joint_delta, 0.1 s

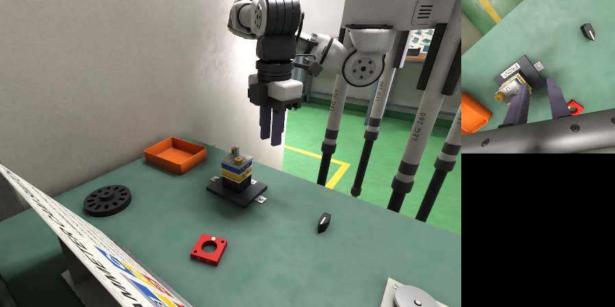R joints 46 108 -80 117 -69 90 72, 637 112 165, -1 0 -100, -1 100 0, 27. Torso joints 627. Base. Camera 945 510 390, -41 -78 -47, -88 48 -1

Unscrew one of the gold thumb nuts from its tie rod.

R540505495495500496738500 B500500500
